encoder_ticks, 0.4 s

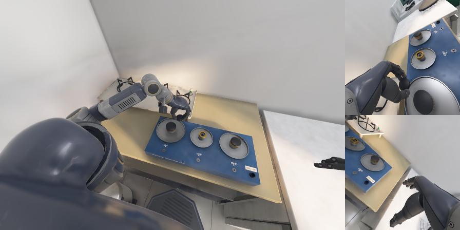R joints 86 57 -47 119 77 -103 -6, 368 -349 225, 0 0 -100, 94 34 0, 96, tips 15 -12 123, 21 106 124, 4 106 125, -13 107 122, -28 104 102. L joints 66 67 -78 110 79 -71 -13, 449 177 146, 2 -2 -100, -63 78 -3, 31, tips 14 -23 124, 24 -68 125, 6 -69 125, -10 -43 56, -22 -42 51. Torso joints 633. Base. Head 28 50. Camera 100 36 610, 57 30 -77, 47 -88 0
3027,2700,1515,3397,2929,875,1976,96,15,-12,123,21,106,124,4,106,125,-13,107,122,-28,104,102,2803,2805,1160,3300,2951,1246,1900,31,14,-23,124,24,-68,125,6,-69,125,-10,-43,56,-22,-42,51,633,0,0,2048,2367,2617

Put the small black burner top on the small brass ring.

3028,2698,1514,3397,2928,875,1975,96,15,-12,123,21,106,124,4,106,125,-13,107,122,-28,104,102,2630,2811,1135,3347,2799,1261,2155,16,16,-41,119,22,-58,122,6,-61,122,-10,-43,56,-21,-41,51,634,0,0,2048,2366,2617
